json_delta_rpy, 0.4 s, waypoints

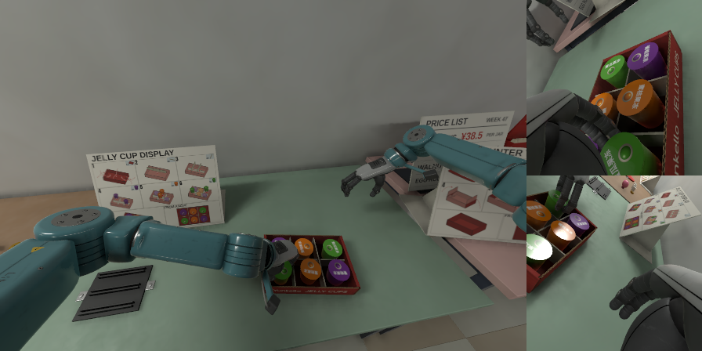R 541 -376 953, 0 0 -100, 17 99 0, 72, tips 15 3 124, 21 90 125, 4 90 125. L 355 -78 871, 0 1 -100, -57 82 1, 48, tips 15 -14 124, 21 -78 125, 4 -77 125. Base. Camera 149 -8 1384, 77 -7 -64, -9 -100 0

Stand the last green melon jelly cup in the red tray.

{"right": {"position": {"x": 0.1, "y": 0.0, "z": -0.2}, "thumb": {"thumb_x": 0.1, "thumb_y": -0.6, "thumb_z": 0.0}, "index": {"index_x": -0.1, "index_y": 0.5, "index_z": -0.1}, "middle": {"middle_x": 0.0, "middle_y": 0.2, "middle_z": 0.0}}, "left": {"position": {"x": 0.3, "y": -0.1, "z": -10.7}, "rotation": {"roll": -0.1, "pitch": -0.1, "yaw": 0.0}, "grip": 0.35, "thumb": {"thumb_x": 0.2, "thumb_y": -9.7, "thumb_z": -0.9}, "index": {"index_x": -0.3, "index_y": 7.3, "index_z": -0.6}, "middle": {"middle_x": 0.2, "middle_y": 2.9, "middle_z": -0.5}}, "base": {"forward": -0.1, "left": -0.2, "turn_left": 0.0}}
